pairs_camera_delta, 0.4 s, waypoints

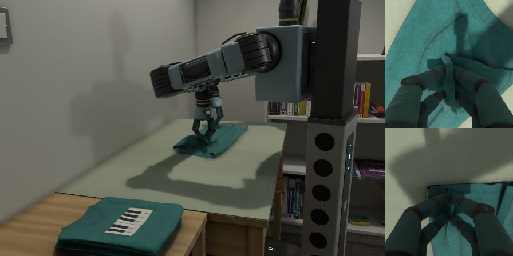R 110 -28 1656, 4 97 24, 92 6 -39, 0, tips 18 -7 132, 19 7 133, -19 8 132, -19 -8 133. L 49 40 1350, 3 97 24, -98 8 -17, 0, tips 18 6 132, 19 -9 133, -19 -7 133, -19 10 133. Base. Camera 413, -3 -97 -25

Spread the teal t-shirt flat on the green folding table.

R: position x=+1 y=+0 z=+1 rotation rx=+0.6 ry=-0.1 rz=+0.5 thumb thumb_x=+0 thumb_y=+30 thumb_z=-20 index index_x=+0 index_y=-42 index_z=-35 middle middle_x=+0 middle_y=-41 middle_z=-33 ring ring_x=+0 ring_y=+41 ring_z=-33 | L: position x=+1 y=+2 z=+1 rotation rx=+0.0 ry=-0.9 rz=-0.1 grip=+1 thumb thumb_x=+0 thumb_y=-30 thumb_z=-20 index index_x=+0 index_y=+43 index_z=-33 middle middle_x=+0 middle_y=+41 middle_z=-35 ring ring_x=+0 ring_y=-42 ring_z=-34 | base forward=+0 left=+0 turn_left=+0.0
